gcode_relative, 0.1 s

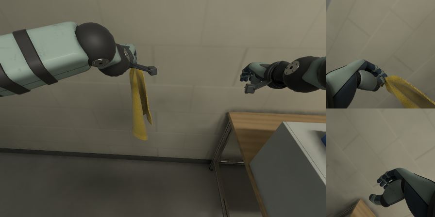R 556 -271 479, 36 -1 -93, 93 0 36, 33, tips 12 16 104, 17 62 105, 3 62 105, -11 63 102. L 620 103 514, 51 2 -86, -86 -4 -51, 0, tips 12 -41 101, 19 -47 105, 4 -47 106, -11 -41 103. Base. Head 0 43. Camera 134 -1 767, 73 0 -68, 0 -100 0

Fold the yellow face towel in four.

M100 (base) -1.2 -0.6 0.2
